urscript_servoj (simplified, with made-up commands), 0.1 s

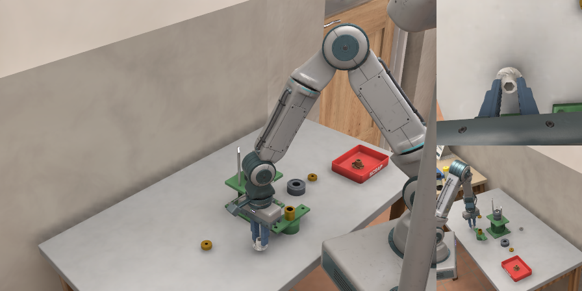R joints -30 33 30 125 -34 30 -28, 290 332 818, 0 0 -100, 91 41 0, 21. Torso joints 481. Camera -646 733 1719, 82 -26 -51, -34 -94 -6
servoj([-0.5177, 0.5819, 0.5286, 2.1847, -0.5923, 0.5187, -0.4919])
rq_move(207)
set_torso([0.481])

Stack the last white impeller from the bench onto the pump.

servoj([-0.4256, 0.4956, 0.6232, 2.1694, -0.4964, 0.6192, -0.5827])
rq_move(255)
